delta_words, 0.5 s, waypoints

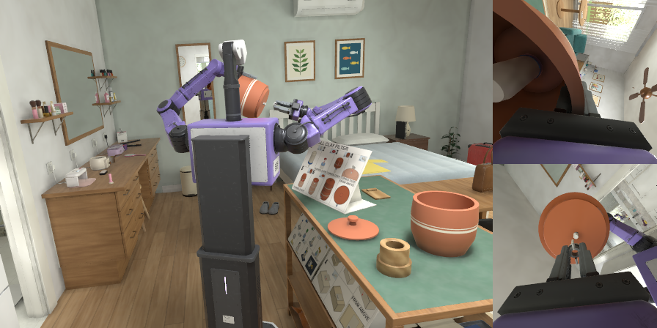R 149 138 1707, -93 -27 25, -36 79 -50, 20. L 38 5 1735, 91 33 -26, 32 -94 -10, 14. Base. Camera 601, -1 25 97, 100 6 0

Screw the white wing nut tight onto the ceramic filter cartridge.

R left 31 up 1 away 10 tipaway 2 close 20 L left 1 up 4 near 2 tipaway 0 close 14 B500500500
